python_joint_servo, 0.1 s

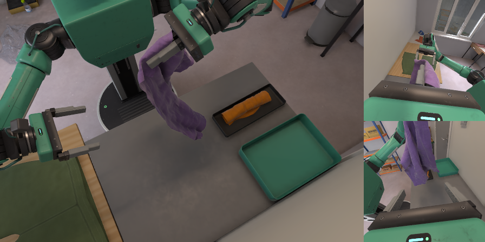R joints 73 47 -28 97 124 -86 -30, 556 -213 1193, 3 90 -43, 100 -4 -1, 106. L joints 112 30 -68 81 139 -61 -28, 571 -11 1353, 0 -94 -34, -100 0 0, 2. Torso joints 515. Base. Camera 899 -113 1767, -38 19 -91, 49 87 -2
right.servo_j([1.266, 0.828, -0.494, 1.698, 2.156, -1.508, -0.515])
right.gripper.move(0.106)
left.servo_j([1.947, 0.531, -1.180, 1.422, 2.421, -1.069, -0.489])
left.gripper.move(0.002)
torso.move(0.515)
base.move(0.000, 0.000, 0.000)

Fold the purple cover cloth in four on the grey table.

right.servo_j([1.100, 0.965, -0.455, 1.871, 2.132, -1.368, -0.503])
right.gripper.move(0.108)
left.servo_j([1.996, 0.471, -1.172, 1.336, 2.422, -1.101, -0.470])
left.gripper.move(0.000)
